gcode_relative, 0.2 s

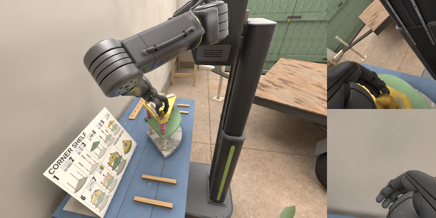R 421 -379 471, 14 51 -85, 96 -26 0, 30, tips 13 18 104, 17 61 105, 3 60 105, -10 61 102, -24 62 92. L 248 125 285, 0 0 -100, 51 86 0, 21, tips 13 -21 104, 20 -55 105, 5 -56 105, -8 -34 52, -18 -34 47. Base. Camera 87 742 729, 20 -81 -55, -98 -21 -4

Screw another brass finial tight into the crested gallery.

T1 G91 G1 X0.0 Y0.0 Z0.0 A0.0 B0.0 C0.0 S30.8
T2 G91 G1 X-0.3 Y-0.5 Z0.2 A0.1 B-0.1 C-22.9 S6.5
T2 M100 (ring) 0.0 0.0 -1.0
T2 M100 (little) -0.4 0.5 -1.4
